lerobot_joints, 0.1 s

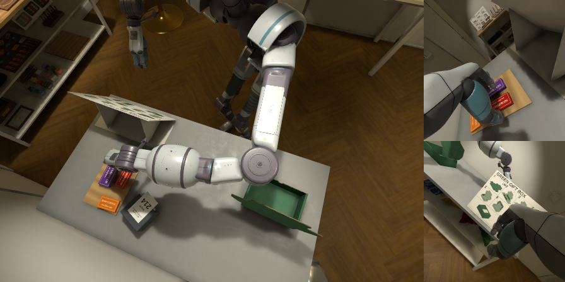R joints 74 101 -59 143 88 -37 -1, 446 -299 1027, 6 6 -100, 70 71 9, 28, tips 22 34 153, 30 82 155, 6 82 155. L joints 106 43 -88 91 84 -47 -12, 824 102 966, 12 4 -99, -53 85 -3, 68, tips 21 -14 153, 30 -102 155, 6 -101 155. Torso joints 466. Base. Camera 642 578 1893, -20 -32 -93, -78 62 -5
{"right_j1.pos": 73.9, "right_j2.pos": 100.8, "right_j3.pos": -58.6, "right_j4.pos": 142.9, "right_j5.pos": 88.2, "right_j6.pos": -37.0, "right_j7.pos": -1.2, "right_grip.pos": 23, "right_thumb_x.pos": 21.5, "right_thumb_y.pos": 33.9, "right_thumb_z.pos": 153.4, "right_index_x.pos": 30.3, "right_index_y.pos": 82.2, "right_index_z.pos": 154.9, "right_middle_x.pos": 6.1, "right_middle_y.pos": 82.2, "right_middle_z.pos": 154.9, "left_j1.pos": 106.4, "left_j2.pos": 42.6, "left_j3.pos": -88.1, "left_j4.pos": 91.2, "left_j5.pos": 84.2, "left_j6.pos": -47.4, "left_j7.pos": -11.9, "left_grip.pos": 57, "left_thumb_x.pos": 21.2, "left_thumb_y.pos": -13.7, "left_thumb_z.pos": 153.4, "left_index_x.pos": 29.6, "left_index_y.pos": -102.0, "left_index_z.pos": 154.9, "left_middle_x.pos": 5.5, "left_middle_y.pos": -101.4, "left_middle_z.pos": 154.8, "t1.pos": 466.0, "forward.pos": 0.0, "left.pos": 0.0, "turn_left.pos": 0.0}

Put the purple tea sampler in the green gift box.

{"right_j1.pos": 73.9, "right_j2.pos": 100.9, "right_j3.pos": -58.6, "right_j4.pos": 142.9, "right_j5.pos": 88.3, "right_j6.pos": -36.8, "right_j7.pos": -1.4, "right_grip.pos": 24, "right_thumb_x.pos": 21.7, "right_thumb_y.pos": 34.0, "right_thumb_z.pos": 153.4, "right_index_x.pos": 30.4, "right_index_y.pos": 82.2, "right_index_z.pos": 154.9, "right_middle_x.pos": 6.1, "right_middle_y.pos": 82.1, "right_middle_z.pos": 154.9, "left_j1.pos": 106.0, "left_j2.pos": 36.3, "left_j3.pos": -88.9, "left_j4.pos": 86.3, "left_j5.pos": 78.9, "left_j6.pos": -45.8, "left_j7.pos": -8.9, "left_grip.pos": 57, "left_thumb_x.pos": 21.2, "left_thumb_y.pos": -14.1, "left_thumb_z.pos": 153.4, "left_index_x.pos": 29.6, "left_index_y.pos": -102.1, "left_index_z.pos": 154.5, "left_middle_x.pos": 5.5, "left_middle_y.pos": -101.2, "left_middle_z.pos": 154.7, "t1.pos": 465.9, "forward.pos": 0.3, "left.pos": -0.1, "turn_left.pos": 0.0}
